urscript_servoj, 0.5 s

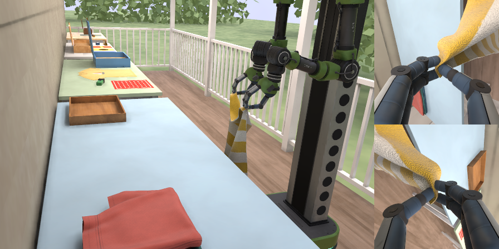R joints -45 -10 117 -5 -105 62, 403 -38 219, 67 -23 -71, 67 -22 71, 0, tips 0 -11 144, 12 3 146, -12 3 146. L joints 1 -15 121 1 -102 -16, 465 196 219, 68 -19 -71, -68 19 -71, 0, tips 0 10 144, 12 -3 146, -12 -1 145. Torso joints 797. Base. Camera 1130 1373 598, -30 -89 -34, -95 31 4
servoj([-0.7802, -0.1780, 2.0454, -0.0848, -1.8301, 1.0789]) # right
rq_move(255) # right
set_thumb([0.000, -0.011, 0.144]) # right
set_index([0.012, 0.003, 0.146]) # right
set_middle([-0.012, 0.003, 0.146]) # right
servoj([0.0121, -0.2571, 2.1149, 0.0250, -1.7736, -0.2741]) # left
rq_move(255) # left
set_thumb([0.000, 0.010, 0.144]) # left
set_index([0.012, -0.003, 0.146]) # left
set_middle([-0.012, -0.001, 0.145]) # left
set_torso([0.797])
set_base([0.000, 0.000, 0.0000])

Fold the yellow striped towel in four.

servoj([-0.7301, -0.2026, 2.0834, -0.0969, -1.8175, 0.9851]) # right
set_thumb([0.000, 0.021, 0.123]) # right
set_index([0.012, -0.022, 0.130]) # right
set_middle([-0.012, -0.022, 0.130]) # right
servoj([-0.0142, -0.2610, 2.1324, 0.0194, -1.7628, -0.2193]) # left
set_thumb([0.000, -0.020, 0.124]) # left
set_index([0.012, 0.022, 0.131]) # left
set_middle([-0.012, 0.023, 0.130]) # left
set_base([0.000, 0.000, 0.0001])
